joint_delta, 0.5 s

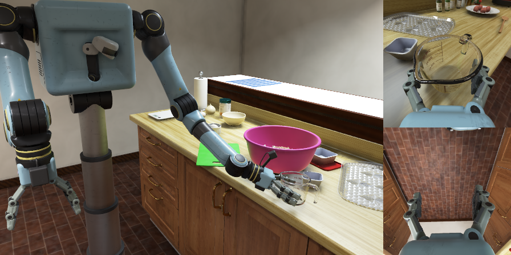R joints 29 0 86 0 -115 0, 516 -241 1100, 0 0 -100, 0 100 0, 104. L joints 15 15 48 -76 -32 -74, 547 550 946, 65 67 -35, 72 -70 -1, 104. Torso joints 703. Camera 1171 -272 1492, -81 50 -30, 53 85 0

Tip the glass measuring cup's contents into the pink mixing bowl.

R500500501500500500500 L367471734609425355501
